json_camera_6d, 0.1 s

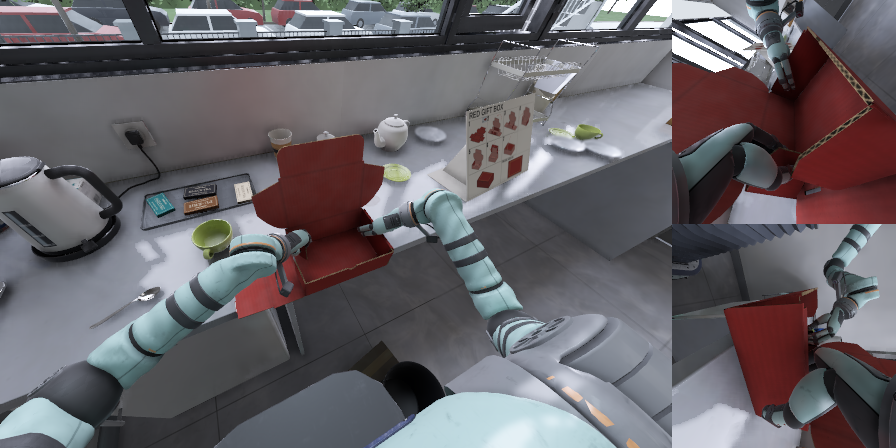R 98 14 649, -32 10 94, -91 26 -34, 32, tips 12 17 105, 17 61 106, 4 61 105. L -97 68 589, -13 38 92, -64 68 -37, 2, tips 14 -37 103, 18 -51 105, 5 -52 104. Base. Head -25 42. Camera 1380, 5 -67 -74
{"right": {"position": [0.098, 0.014, 0.649], "rotation": [0.274, 0.962, -0.004, -0.905, 0.257, -0.338], "gripper": 0.032, "thumb": [0.012, 0.017, 0.105], "index": [0.017, 0.061, 0.106], "middle": [0.004, 0.061, 0.105]}, "left": {"position": [-0.097, 0.068, 0.589], "rotation": [0.759, 0.633, -0.152, -0.637, 0.675, -0.371], "gripper": 0.002, "thumb": [0.014, -0.037, 0.103], "index": [0.018, -0.051, 0.105], "middle": [0.005, -0.052, 0.104]}, "base": [0.000, 0.000, 0.000], "head": [-0.437, 0.733]}

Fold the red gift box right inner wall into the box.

{"right": {"position": [0.098, 0.014, 0.649], "rotation": [0.274, 0.962, -0.004, -0.905, 0.257, -0.338], "gripper": 0.031, "thumb": [0.013, 0.017, 0.105], "index": [0.017, 0.061, 0.106], "middle": [0.003, 0.062, 0.105]}, "left": {"position": [-0.097, 0.068, 0.590], "rotation": [0.760, 0.632, -0.152, -0.637, 0.676, -0.372], "gripper": 0.000, "thumb": [0.014, -0.038, 0.103], "index": [0.018, -0.050, 0.104], "middle": [0.005, -0.050, 0.103]}, "base": [0.000, 0.000, 0.000], "head": [-0.436, 0.733]}
